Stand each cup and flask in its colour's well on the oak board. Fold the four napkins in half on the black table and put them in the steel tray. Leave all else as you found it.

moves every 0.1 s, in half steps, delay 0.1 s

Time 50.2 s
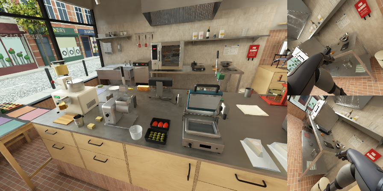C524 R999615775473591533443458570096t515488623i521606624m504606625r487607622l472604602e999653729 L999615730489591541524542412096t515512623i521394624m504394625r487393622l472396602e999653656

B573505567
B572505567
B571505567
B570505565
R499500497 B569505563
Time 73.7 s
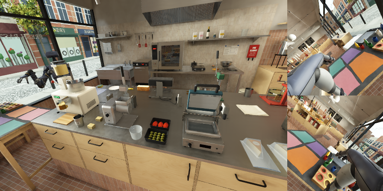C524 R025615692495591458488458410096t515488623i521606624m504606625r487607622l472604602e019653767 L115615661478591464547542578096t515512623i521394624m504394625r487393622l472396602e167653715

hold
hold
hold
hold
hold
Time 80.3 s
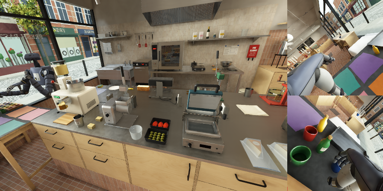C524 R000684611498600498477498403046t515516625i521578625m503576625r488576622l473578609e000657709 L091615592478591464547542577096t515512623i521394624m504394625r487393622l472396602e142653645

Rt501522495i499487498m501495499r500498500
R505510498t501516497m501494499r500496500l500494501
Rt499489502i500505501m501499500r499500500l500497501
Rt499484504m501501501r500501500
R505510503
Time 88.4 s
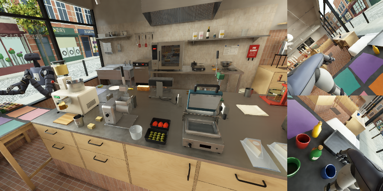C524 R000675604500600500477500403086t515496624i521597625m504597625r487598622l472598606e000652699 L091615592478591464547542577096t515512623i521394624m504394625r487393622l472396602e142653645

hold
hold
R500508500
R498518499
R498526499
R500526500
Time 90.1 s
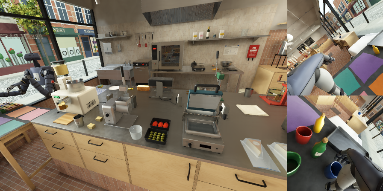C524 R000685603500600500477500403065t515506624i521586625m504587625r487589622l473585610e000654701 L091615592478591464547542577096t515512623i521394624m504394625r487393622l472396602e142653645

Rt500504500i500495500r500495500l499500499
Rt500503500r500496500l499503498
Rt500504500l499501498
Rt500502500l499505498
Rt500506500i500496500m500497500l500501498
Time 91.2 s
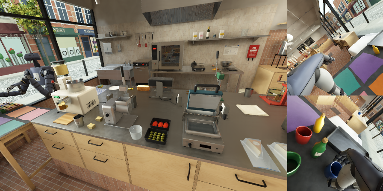C524 R000685603500600500477500403053t515512624i521581625m504581625r487581622l473583609e000653701 L091615592478591464547542577096t515512623i521394624m504394625r487393622l472396602e142653645

Rt500502500i500498500m500498500
Rt500504500i500498500
Rt500501500i500498500m500497500r500498500l500498500
Rt500503500m500499500
Rt500501500i500498500m500498500r500498500l500498500
Rt500504500i500498500
Rt500508499i500496500m500498500r500495500l500495500
Rt501511498i500495499m500498499
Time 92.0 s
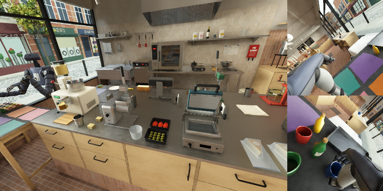C524 R000685603500600500477500403044t515518625i521577625m504577625r488577622l473579609e000654701 L091615592478591464547542577096t515512623i521394624m504394625r487393622l472396602e142653645

Rm500497499
Rt500510498i500493499m500495499r500497500l500497500
hold
hold
R500488500
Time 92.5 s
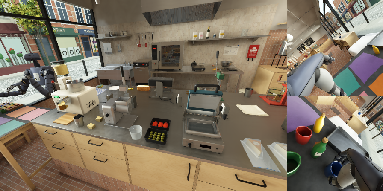C524 R000685603500600500477500403041t515520624i521576625m504577625r488571622l473573609e000654701 L091615592478591464547542577096t515512623i521394624m504394625r487393622l472396602e142653645

R500476500t501508499i500495500m500496500
R500460500t501507499i500496499
R500448500t500506499m500498499
R500438500t500504499i500497499m500498499
R500436504t500503500i500498500
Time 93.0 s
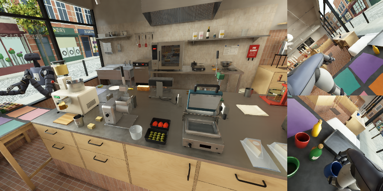C524 R000674603500600499477499403042t515519624i521576625m504576625r488571622l473573609e000651699 L091615592478591464547542577096t515512623i521394624m504394625r487393622l472396602e142653645

R502442519t500505500
R502452537t500509499i499496500m500497500
R501470561
R502488580t500506499i500496500e500522558
R503498587t500504499i500497499m500498499
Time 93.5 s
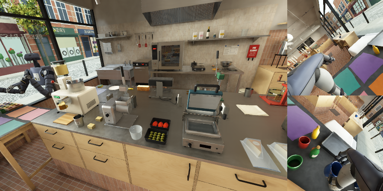C524 R000663616500600499477499403042t515519624i521576625m504577626r488571622l473573609e000653707 L091615592478591464547542577096t515512623i521394624m504394625r487393622l472396602e142653645

R505500588t500503500i500498500
R501502586t500502500
R497502586t500504500
R490504587503504499500
R479506586503508499500t500503500m500499500
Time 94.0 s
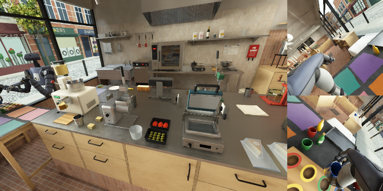C524 R000664640500600499476500403043t515518625i521576626m504576625r488571622l473573609e000657728 L091615592478591464547542577096t515512623i521394624m504394625r487393622l472396602e142653645

R468510580500512500500
R461512577500516500500t500502500i500499500
R455512571502518501500e518502549
R451512567503516499500
R455514558501516498500
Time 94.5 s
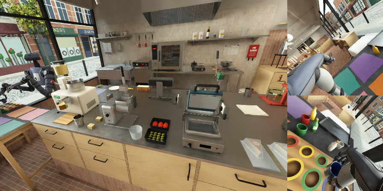C524 R000667661500600500463500407043t515518625i521576626m504577625r488571622l473573609e000658744 L091615592478591464547542577096t515512623i521394624m504394625r487393622l472396602e142653645

R462516548502514501500
R477524533502508501500t500502500m500499500
R488532519500504500500
R496530507
R499522502
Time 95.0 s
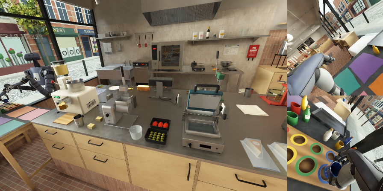C524 R000674668501600500456500410044t515518625i521576626m504577625r488571622l473573609e000658750 L091615592478591464547542577096t515512623i521394624m504394625r487393622l472396602e142653645

R500512500
hold
hold
R500498500
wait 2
R500504500
R501508498
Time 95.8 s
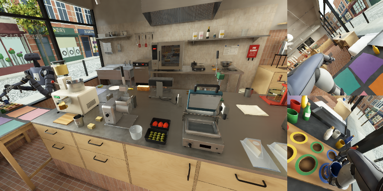C524 R000675668501600500456500410044t515518625i521576626m504577625r488571622l473573609e000658750 L091615592478591464547542577096t515512623i521394624m504394625r487393622l472396602e142653645

R503512499
R502514501
R502516501
R500516500
R500516500
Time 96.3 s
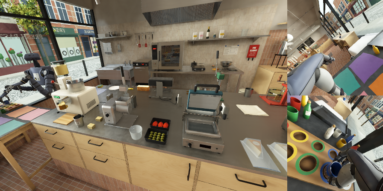C524 R000679668501600500456500410044t515518625i521576626m504577625r488571622l473573609e000659751 L091615592478591464547542577096t515512623i521394624m504394625r487393622l472396602e142653645

R500514500
R500514500
R500512500
R500506500
hold
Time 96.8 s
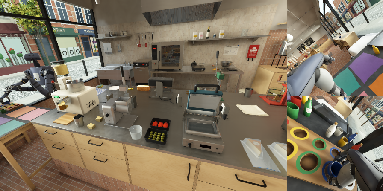C524 R000683668501600500456500410043t515518625i521576626m504577625r488571622l473573609e000659751 L091615592478591464547542577096t515512623i521394624m504394625r487393622l472396602e142653645

R500502500
hold
Rt501501500i500500499
Rt500501500i500500499m500499500
Rt500499500i500501500m500501500r500501500l500501500
Rt500498500i500502501m500503500r500503500l500503500
Rt500496500i500504501m500504500r500504500l500504500
Rt500495500i500504500m500505500r500505500l500505500
Rt500491500i500507500m500507500r500513500l500510501
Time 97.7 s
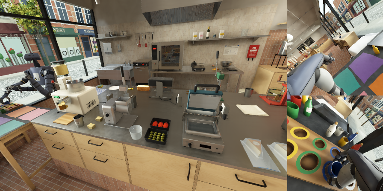C524 R000683668501600500456500410050t515515625i521579626m504580625r488574622l473576609e000659751 L091615592478591464547542577096t515512623i521394624m504394625r487393622l472396602e142653645

Rt500494500m500504500
Rm500502500
Rl500503499
hold
hold
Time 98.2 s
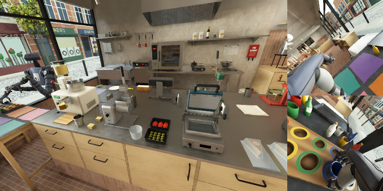C524 R000683668501600500456500410062t515508625i521585626m504585625r488586622l473586609e000659751 L091615592478591464547542577096t515512623i521394624m504394625r487393622l472396602e142653645

R500490500l500501500
R500480500
R500472500
R502468501
R502462501
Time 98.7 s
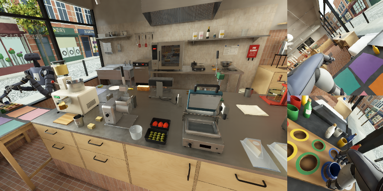C524 R000678668500600500456500410062t515508625i521585626m504585625r488586622l473588609e000659751 L091615592478591464547542577096t515512623i521394624m504394625r487393622l472396602e142653645

R500454500
R499442497e474492485
R499436493t500499500i500501500m500501500r500501500l500501500e467490477
R492444471502498501500t500503500i500499500m500500499e457486465
R485460445502496501500t500499500i500501500m500501500
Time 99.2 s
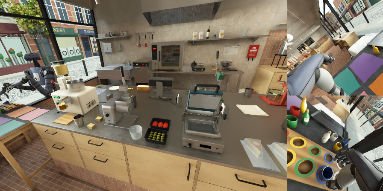C524 R000664667500600500456500410063t515508625i521586626m504585625r487587622l472589609e000656745 L091615592478591464547542577096t515512623i521394624m504394625r487393622l472396602e142653645

R478480424500496500500t500499499m500501500
R473494410500494500500t500496499i500503499m500503500r500502500l500502500
R473500406500494500500i500503499m500503500r500503500l500502499
R473500406497494501500t500496500i500504500m500504500r500504500l500503499
R475500407497494501500
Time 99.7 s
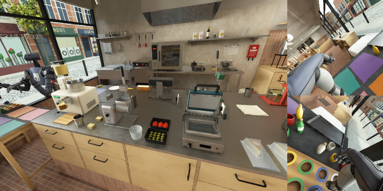C524 R000660644500600501460501408068t515505624i521589625m504588625r487589622l473589609e000650726 L091615592478591464547542577096t515512623i521394624m504394625r487393622l472396602e142653645

R475500407499494502500t500497500i500502500m500503500r500502500l499504499
R475500407499494502500t500498500i500502500r500502500l500503499
R475502407497494501500t500497500i500503500m500503500r500503500l500503499
R477502412497494501500
R481502423499494502500m500502500r500502500l500502499
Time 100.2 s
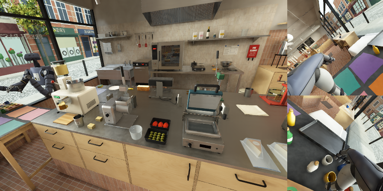C524 R000660619500600501466501406077t515501624i521593626m504593625r487593622l472595607e000641704 L091615592478591464547542577096t515512623i521394624m504394625r487393622l472396602e142653645

R486512439
R490524457497496501500
R495534475
R496542489
R499544497
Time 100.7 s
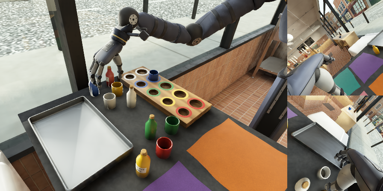C537 R471592389500600500426500433079t515500624i521594626m504594625r487595622l473594607e555564442 L605542294463591480580542543096t515512623i521394624m504394625r487393622l472396602e676580315

R500540500
R500532500
R502524500
R502512500
hold
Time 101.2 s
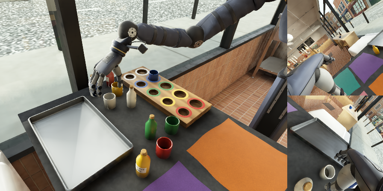C537 R471601389500600500426500433079t515500624i521594626m504594625r487595622l473594608e557566442 L605542294463591480580542543096t515512623i521394624m504394625r487393622l472396602e676580315

hold
hold
R500508500
R500518500
R500524500
R498526500
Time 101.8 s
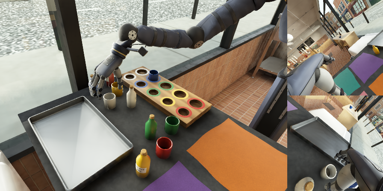C537 R471604389500600500426500433079t515500624i521594626m504594625r487595622l473594608e558566442 L605542294463591480580542543096t515512623i521394624m504394625r487393622l472396602e676580315

R498526500
R500526500
R500524502
R500520502
R500510500500500498500
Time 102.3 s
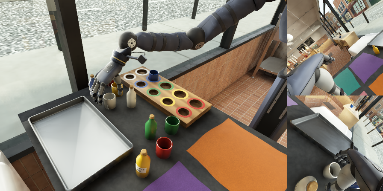C537 R471611389500600500426500433079t515500624i521594626m504594625r487595622l473594608e558567441 L605542294463591480580542543096t515512623i521394624m504394625r487393622l472396602e676580315

hold
hold
R502500500
Rt500509500i500492500m500491500r500493500l500491502
Rt500513500i500489500m500488500r500489500l500488502
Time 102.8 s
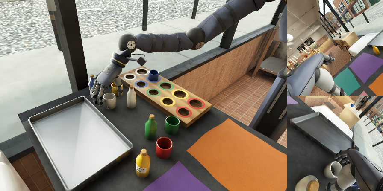C537 R471612389501600500426501433075t515502624i521592626m504592625r487593622l473591609e558567441 L605542294463591480580542543096t515512623i521394624m504394625r487393622l472396602e676580315

Rt500512500i500489500m500488500r500489500l499495501
Rt500502500i500499500m500499500l499499499
R500500500t501506500i500497500m500499500r500495500l499499499
Rt500499500i500499500
Rt500503500i500497500m500497500l500499500
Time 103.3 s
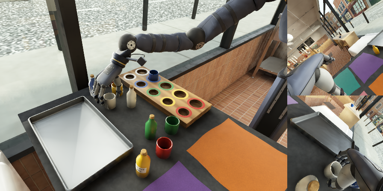C537 R471612389501600500426501433054t515513624i521582626m504582625r487580622l472582609e558567441 L605542294463591480580542543096t515512623i521394624m504394625r487393622l472396602e676580315

Rt500501500i500498500m500497500
Rt500504500m500499500
Rt500499500
Rt500504500i500497500m500498500r500498500l500497500
Rt500501500m500497500l500498500
Rt500504500m500499500l500498500
Rt499500500m500498500
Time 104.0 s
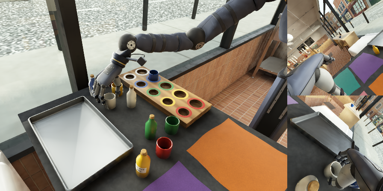C537 R471612389501600500426501433045t515517624i521577626m504578625r487578622l472580609e558567441 L605542294463591480580542543096t515512623i521394624m504394625r487393622l472396602e676580315

Rt500504500i500497500m500499500r500497500l500497500
Rt501508499i500495499m500497500
Rt501512498i500493499m500497499r500494500l500495500
hold
Rt500511498i500493499m500496499r500496499l500496500
hold
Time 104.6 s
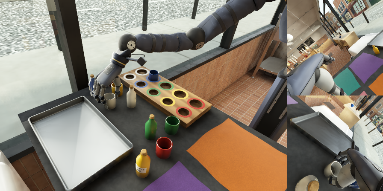C537 R471612389501600500426501433041t515520624i521576625m504577625r487571622l472574609e558567441 L605542294463591480580542543096t515512623i521394624m504394625r487393622l472396602e676580315

Rr500499500
hold
hold
R500490500
R500480500
R500472500
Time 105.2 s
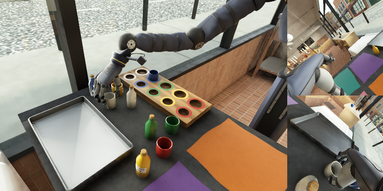C537 R471610389501600500426501433041t515520624i521576625m504577625r487570622l472572609e558567441 L605542294463591480580542543096t515512623i521394624m504394625r487393622l472396602e676580315

R500464500
R500452500
R500440500t501509498i499493499
R500430500
R502428502
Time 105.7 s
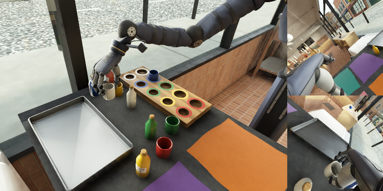C537 R471596389500600500426500433041t515520624i521576625m504577625r487570622l472572609e556564442 L605542294463591480580542543096t515512623i521394624m504394625r487393622l472396602e676580315

R507430510500502500500e492490502
R513438525
R527464551500504500500t501511499
R538488572500506500500
R545500582500506500500
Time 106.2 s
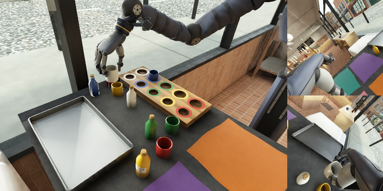C537 R476583399500600500423500436041t515520624i521576625m504577625r487570622l472572609e558566451 L605542294463591480580542543096t515512623i521394624m504394625r487393622l472396602e676580315

R547502585500506498500
R547504583500508498500t500508499i500495500m501497500
R545504584502508500500t500506499
R547504583502506500500t500504499i500496499m500498499
R547502585500506498500t500503499i500497499m500498499e549520553
